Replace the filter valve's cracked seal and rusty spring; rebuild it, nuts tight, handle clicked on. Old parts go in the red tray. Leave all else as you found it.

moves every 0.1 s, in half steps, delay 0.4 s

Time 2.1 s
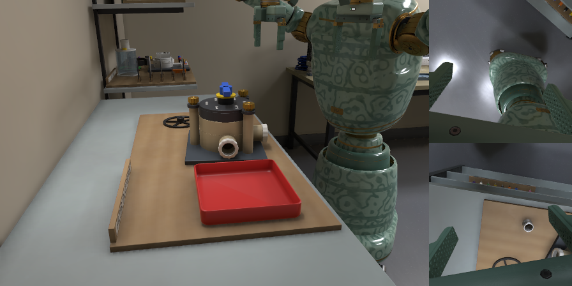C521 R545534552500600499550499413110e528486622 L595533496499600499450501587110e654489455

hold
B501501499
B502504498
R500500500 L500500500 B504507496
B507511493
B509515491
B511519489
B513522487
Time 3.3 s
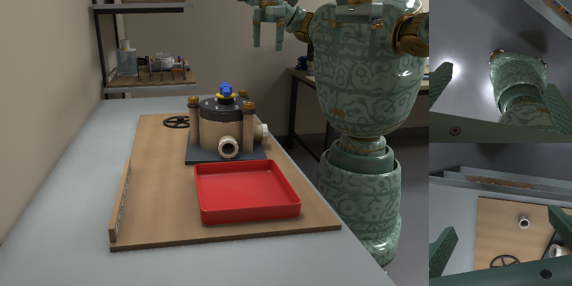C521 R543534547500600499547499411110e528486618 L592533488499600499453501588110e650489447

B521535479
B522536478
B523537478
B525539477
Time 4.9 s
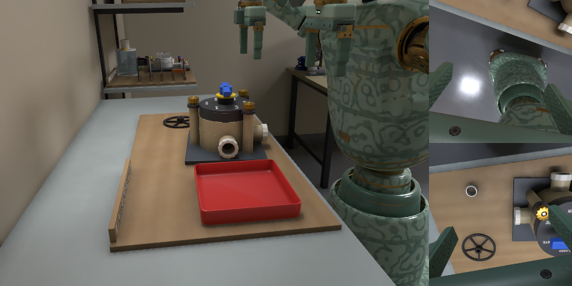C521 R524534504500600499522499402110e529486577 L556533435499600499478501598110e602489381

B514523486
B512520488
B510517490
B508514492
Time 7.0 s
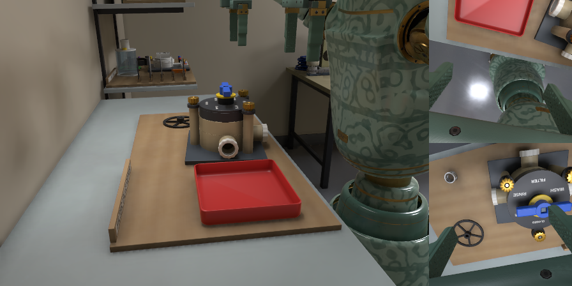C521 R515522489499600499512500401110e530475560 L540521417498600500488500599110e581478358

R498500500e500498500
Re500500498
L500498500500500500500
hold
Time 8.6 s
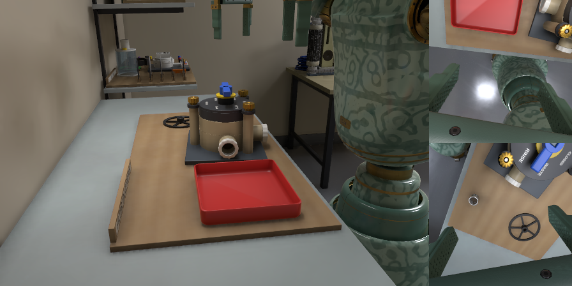C521 R512521502500600500425500434110e534471569 L536517421499600499502501600096e579468362

R494516543500598500500 L448544590502584502489
R494514543500598500500 L448544590502584502500
R494516543502596500500 L448544588502582502489
R496516541502596502500 L449540584502578502500
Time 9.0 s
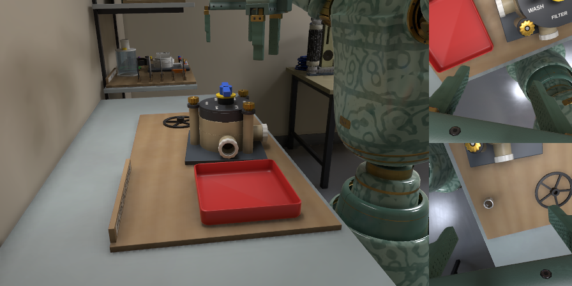C521 R511525511500600500400500502110e535475577 L525527439500600499556500583073e561474373

R496514541500598502500 L456536575502570502497
R494514543500598500500 L467526553503550504500
R494516543500596500500 L481516533501530504500
R496516541500596500500 L492506513500514502500
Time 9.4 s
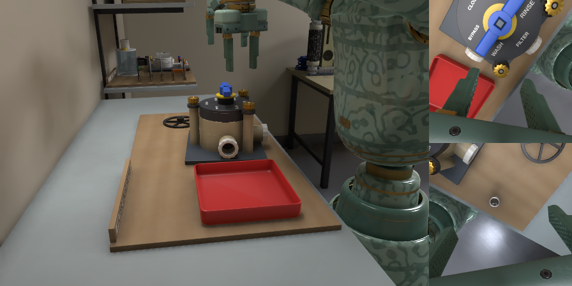C521 R509529522500600500434500575110e539481586 L512537460501600500596499528051e542489395

R496514541502598502500
R494514541502598500500
R494516541500596500500 L500500500
R494516543500596502500 L500500500
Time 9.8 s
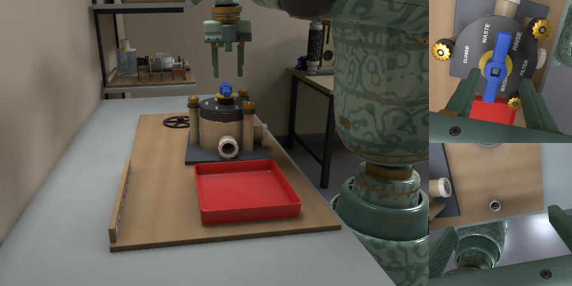C521 R508533531500600500502500600110e542487593 L508542469501600500600499502048e538495404

R494516543500598502500
R494516541500598500500
R495514539502592500500
R497510533502574500500
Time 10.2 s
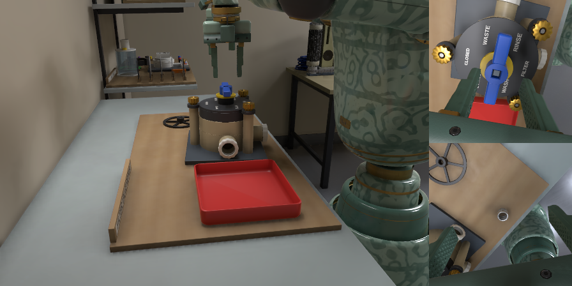C521 R506536541500600500569500572110e546492599 L507542469500600500600500502048e538495404

R497508523500552500500e512506510
R499504510500526500500e507498505
hold
hold
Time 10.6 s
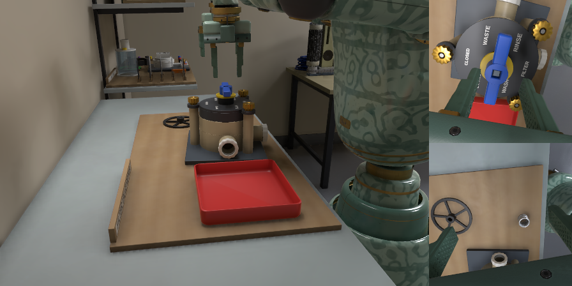C521 R505539548500600500598500519110e550495602 L507542469500600500600500502048e538495404

R502498500500500500500
hold
hold
L502498500
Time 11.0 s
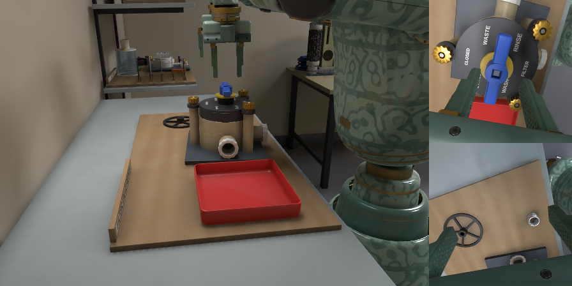C521 R505540550501600500600499501110e551496604 L507542469500600500600500502048e538495404

hold
L502498500
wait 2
L500508498
L497518496
L497530494
L497538494e497534496
L500534498e498532498
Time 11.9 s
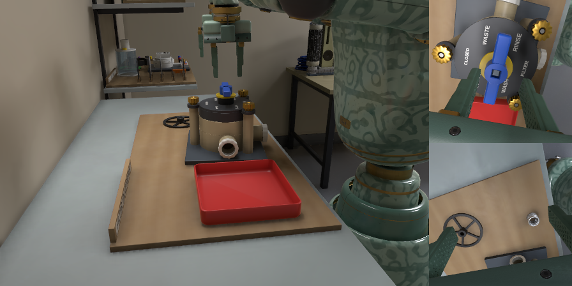C521 R505540550501600500600499501110e551496604 L507541469500600500600500502048e538495404

L500522500
L500510500
hold
hold
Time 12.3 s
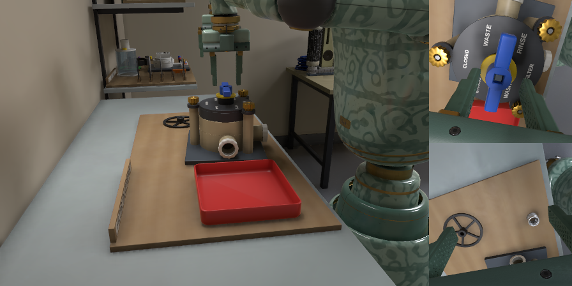C521 R505540550501600500600499501110e551496604 L507548468500600500600500502048e538500403

R500500500 L502500500500500500460
L502498500500500500460
L502498500500500500469
hold
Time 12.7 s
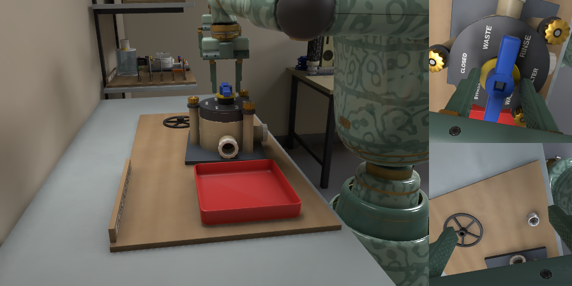C521 R505540550501600500600499501110e551496604 L507551468500600500600500502048e537502403

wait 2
L502492500
L502486500
L502480502
R502498500 L502480500
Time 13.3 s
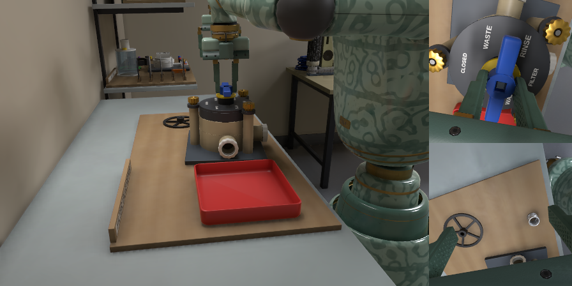C521 R504540550501600500600499501110e551496604 L506551468500600500600500502031e537502402

L502482500
L502484500
L500490500
L500494500
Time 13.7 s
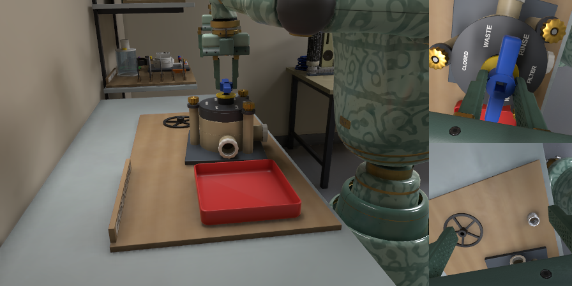C521 R505540550501600500600499501110e551496604 L507548468500600500600500502031e537501403

hold
hold
R502500488 L500486498
R502500469500500500493 L495474493500502500500
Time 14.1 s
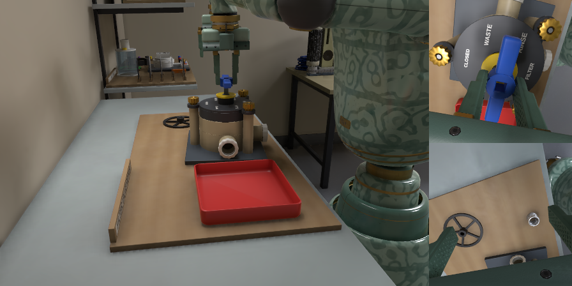C521 R505540550501600500600499501110e551496604 L507546468500600500600500502031e538499403

R504500443 L480476473500512500500
R505502421500500500494 L465484451500522502500
R505502406 L452498434500528502500
R504502400500500502494 L447510425500532500500
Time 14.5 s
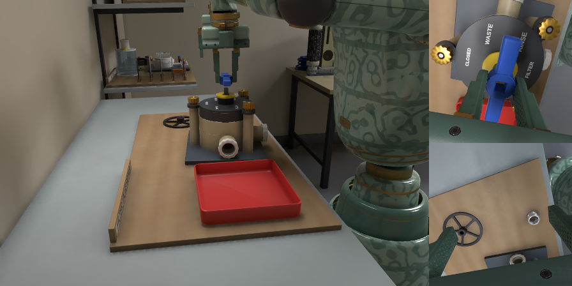C521 R505540547501600500600499501103e549496602 L506543467500600500600500501031e538497403

R506502398 L445518423500534500500
R506502398498500500494 L443522423500536502500
R506502398 L445530425501534504500
R506502398498500500494 L447542429500532502500
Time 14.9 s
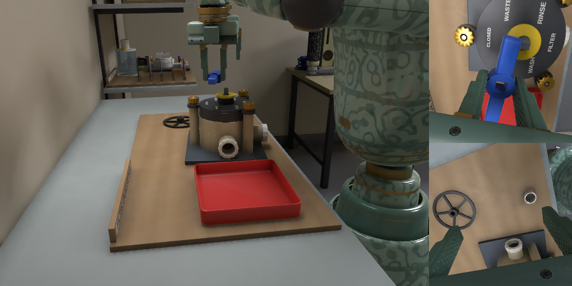C521 R505541528500600501600500501091e538496591 L496542454501600500598499481031e539500397

R506502398 L452558436498528502500
R504502400500500500494 L460574445498524502500
R504502400 L467584456501520504500
R504504400498498502495 L470588462501518504500
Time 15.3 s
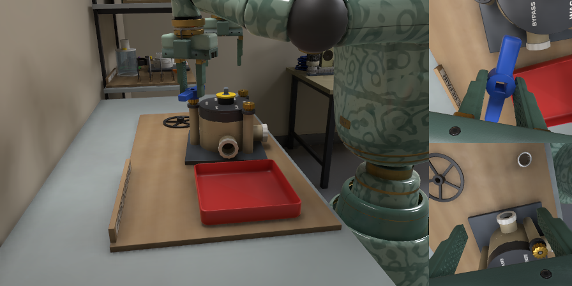C521 R506541506500600500600500501079e527496573 L484549438501600501590499456031e540509394

R504504404 L475590467498516502500
R504502415498500500500 L480590475498512502500
R503500437 L488580486
R503500461 L495564497500502502500
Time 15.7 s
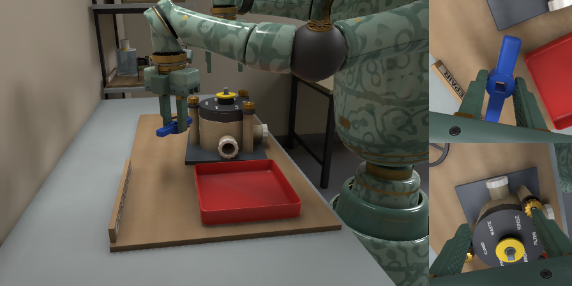C521 R507542486501600501600499501068e522496558 L477564428501600501582500443031e541518395

R500498484 L500544502500502502500
R499498496500500502497 L501528504
R500498500500500502497 L500512502
hold
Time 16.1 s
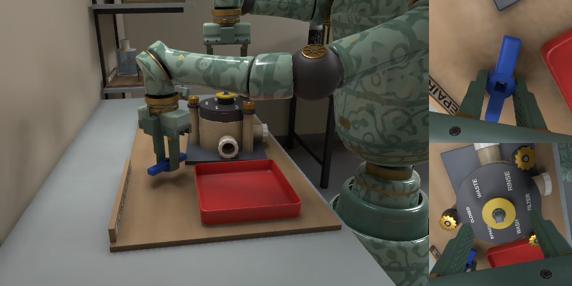C521 R507543469501600500600499502068e521496540 L474583423501600500578499437031e542527399

R500500502
hold
hold
hold
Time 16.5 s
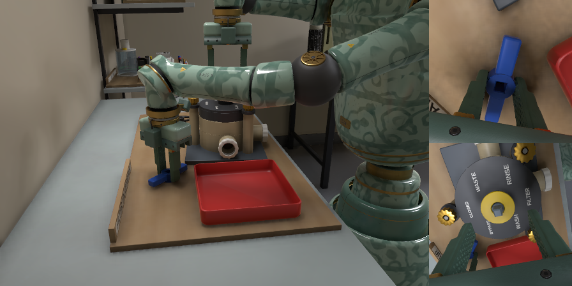C521 R507543468500600500600500502065e521496538 L473588423500600500577500437031e542530400

R498510502 L500504502500500500517
R497522505
R497536505500500498500
R500542502 L500496500
R502536500 L502486500
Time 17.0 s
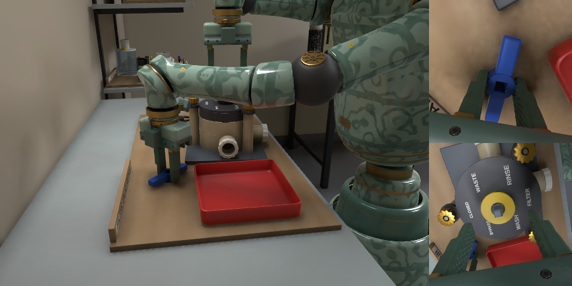C521 R507543468500600500600500502065e521496538 L473588423500600500577500437031e542530400

R502526500 L502474500
L500456502
R502502502500500500460 L500446502
R502500502500500500460 L502454500
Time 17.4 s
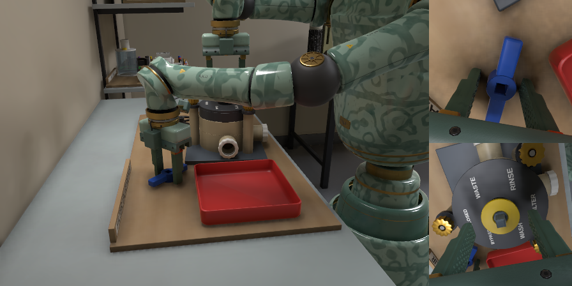C521 R507551469501600500600499502065e520502539 L473588423500600500577500437048e542530400

R502500500500500500460 L502468498
L502484500
R500498500
R500498502500500500460
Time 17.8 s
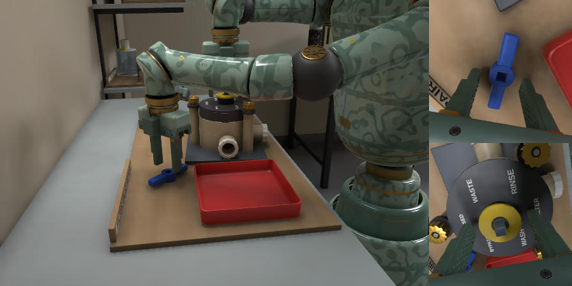C521 R507553469501600500600499502065e520503539 L473579423500600500577500437048e542526398

R502498500500500500490
R502498500500500502490
R502498500500500502490
hold
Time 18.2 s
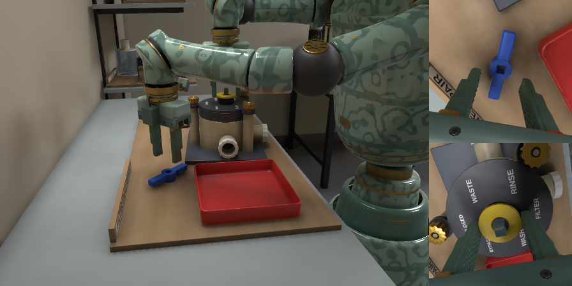C521 R506554469501600500600499502049e520503539 L473576423500600500577500437048e541525398

R500500500
hold
R502498502
R502484502
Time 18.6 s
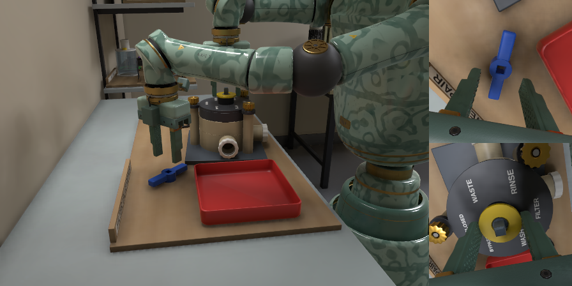C521 R507553469500600500600500502048e520503539 L473576423500600500577500437048e541525398

R500468502 L502496502
R499450508500496500500 L507488503500508500500
R497442521500490500500 L513476508500522502500
R494462545500478498500 L527456516500542502500
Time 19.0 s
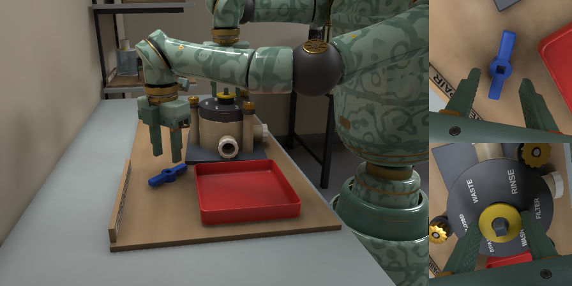C521 R507554469500600500600500502048e520503539 L473576423500600500577500437048e541525398

R490490568500468498500 L542438524500560500500
R485508581500464500500 L549424531500574500500
R486514583500462500500 L553420533500580500497
R487518581500462500500 L557428532500586500500
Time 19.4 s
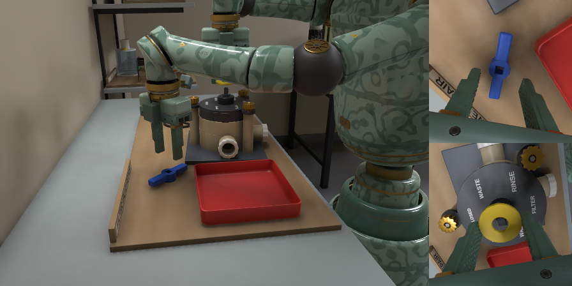C521 R506544471500600500600500505048e521497541 L475573424500600500572500431048e542525396

R487522579500462500500 L560442536502590498500
R487538579502462500500 L560458536502590498500
R486558575502466500500 L560472536500590500500e503488490
R490580560500472500500 L560484536500592500500e505486489
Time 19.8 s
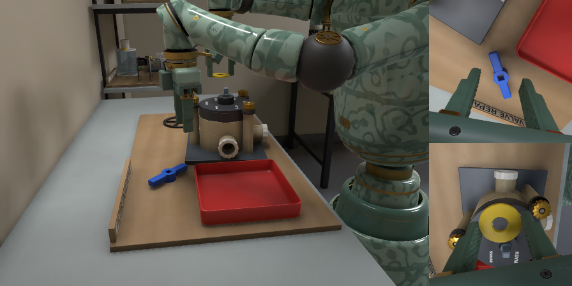C521 R503544488500600500595500531048e522496557 L484558430499600500528500404048e543521390

R492596542500480500500 L562492536502592498500e503490492
R495604525500488500500 L562498538502592498500e501494496
R498606514500492502500 L560500536500590500500e500498500
R499594506 L560498536500588500500e498494502
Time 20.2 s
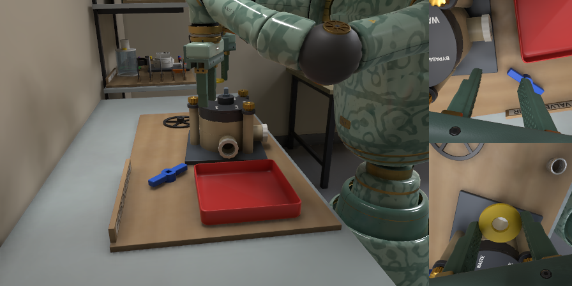C521 R500553505500600500583500556048e526499571 L497549438499600500462500407045e544517387

R502578502 L557498534502584500500e497498505
R502554500 L542498526502564500500
R500532500 L529498516500542498500
R500514500 L515500508500522498500
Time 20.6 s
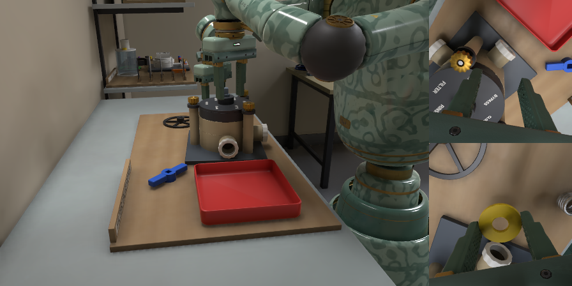C521 R499576511501600500576499566048e528510576 L510548445499600500412499453045e545516386

L505500503
R502500500
hold
R502500500500500500517 L502500500
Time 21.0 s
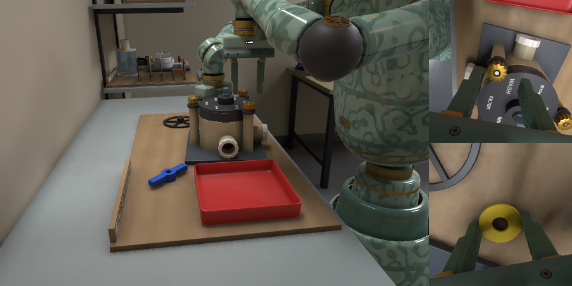C521 R499589512500600500575500566048e529518575 L519548451500600500400500500045e544516387

L502508500
L500518502
L500528502
R500498500 L500534502
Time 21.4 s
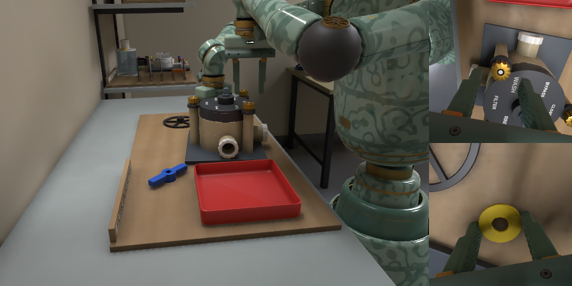C521 R499589512500600500575500566048e529518575 L519548452500600500400500503045e544516388

R500486500 L502530500
R500470500 L502522500
R500446502
R502424502 L500502502500500500460
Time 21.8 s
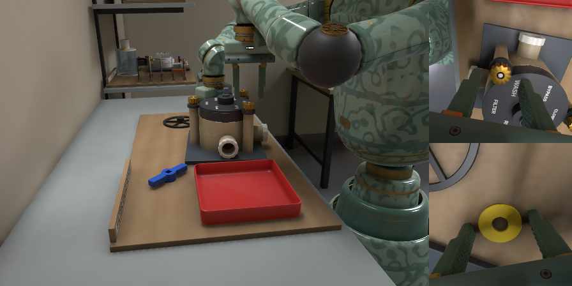C521 R499589512500600500575500566065e529518575 L519553452500600500400500503045e545522388

R503408508 L500498502500500500460
R505406520 L502500500500500500460
R512414541 L502500500500500502490
R518422556 L502500500500498502490
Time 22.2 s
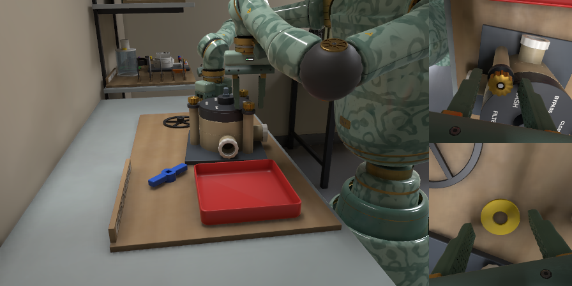C521 R499581512500600500575500566065e529512576 L519557452500600500400500503045e545524388

R519424564 L502498500500498500490
R520426566 L502498500500500500500
R519430562
R516438556 L502498500500492500500
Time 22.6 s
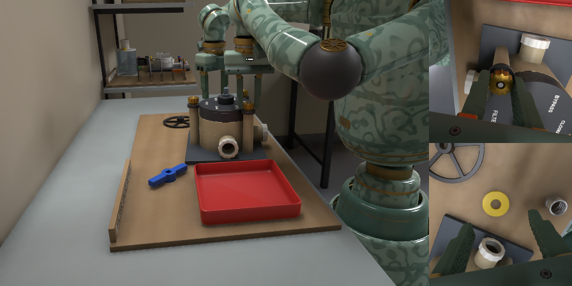C521 R500563516499600500575500566065e531504581 L519557452500600500400500503027e545524388

R512454541 L502498500500454500500
R508472525 L502498500500414498500
R504486512 L502498500498396498500e498466488
L502498500498392498500
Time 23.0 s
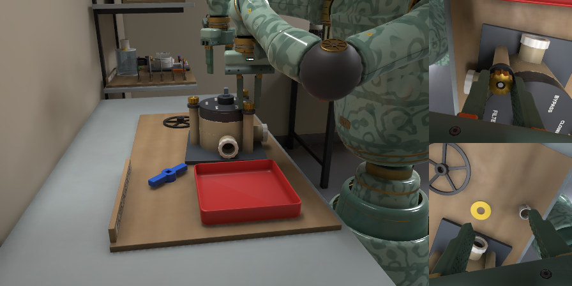C521 R504546531499600500575501566065e542495595 L519557452500600500400500502027e545524388

L502498500499390496500
L502498500499390496500
L502498502499390496500
L502498502500392498500
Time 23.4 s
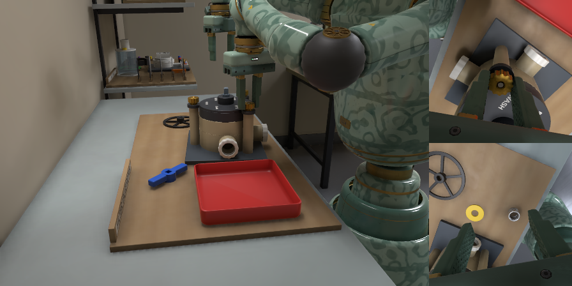C521 R506540536500600500575500566065e544493597 L519557452499600500413500451027e545519386

L502498502500392498500e500468498
L504498501499392496500
L505498503499392496500
L503498504500392498500
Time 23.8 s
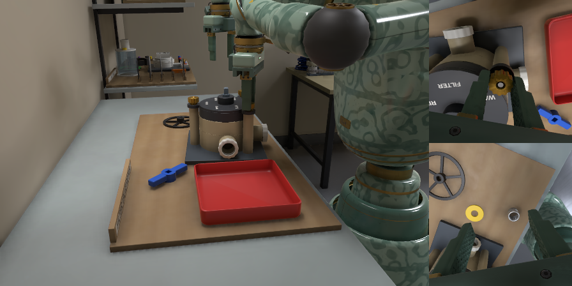C521 R506540536500600500575500566065e544493597 L519557452499600500477500403027e545510384

L503498504500392498500
L503498504499392496500
L503498504499392496500
L503498504497392496500
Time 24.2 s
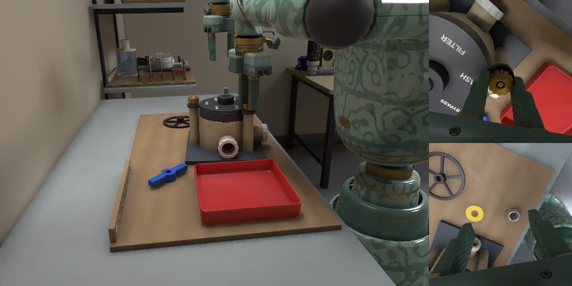C521 R506540536500600500575500566065e544493597 L519557452499600500556500417027e545503384

L503498506497392496500
L503498506500392498500
L501498506500392498500
L501500506500392498500
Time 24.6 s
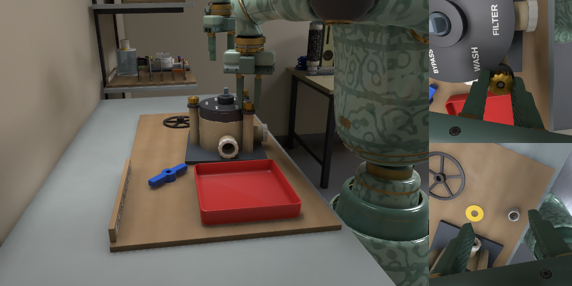C521 R506540536500600500575500566065e544493597 L519557451499600500599501484027e545494384

L501500506500392498500
L501500504500392498500
L501500504500392498500
L501500504500392498500
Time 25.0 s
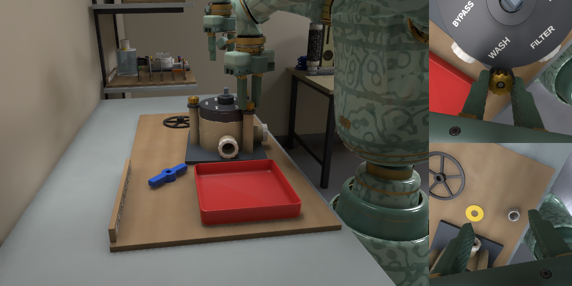C521 R506540536500600500575500566065e544493597 L519557451499600499579501562027e546486387

L501500504500392498500
L501500504500392498500
L501500504500392498500
L501500504498398498500
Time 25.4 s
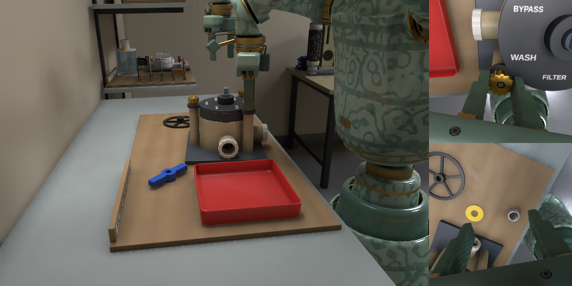C521 R506540536500600500575500566065e544493597 L520557451500600499498501600027e548475391

L501500504498436498500
hold
L501500504500498500500
hold
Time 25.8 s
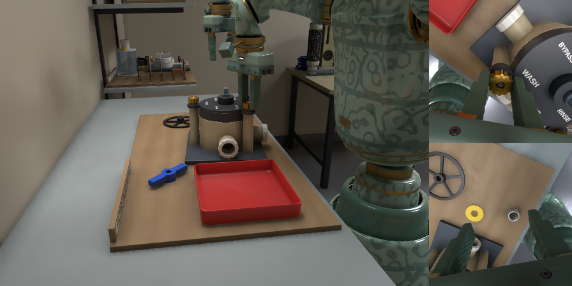C521 R506540536500600500575500566065e544493597 L519557452500600500433500574027e549469395

hold
L501500504500502500511
hold
L502500502
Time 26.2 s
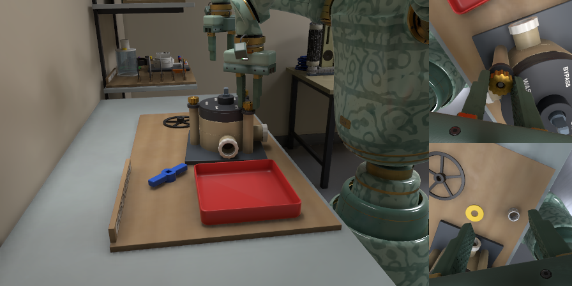C521 R506540536500600500575500566065e544493597 L519557452500600500414500552027e550465398

hold
L502498500500508500500
L500500500500546500500
L500500500500586500500
L502498500502606502500
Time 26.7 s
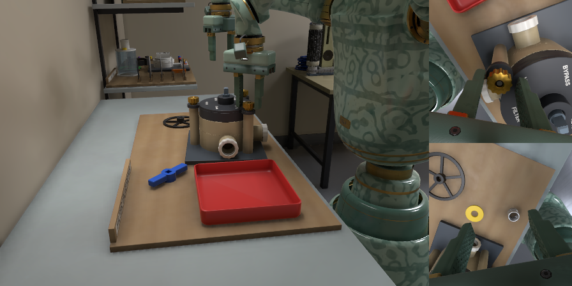C521 R506540536500600500575500566065e544493597 L519557452500600500415500552038e550465398

L502498500502608502500
L500500498500608502500
L500500500500608502500
L500500500500608502500
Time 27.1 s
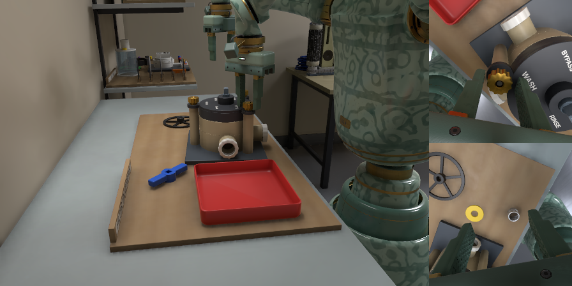C521 R506540536500600500575500566065e544493597 L519557452500600500445500584038e548472393

L502498500500608500500
L502498500500608500500
L500500500502608502500
L500500500502608502500
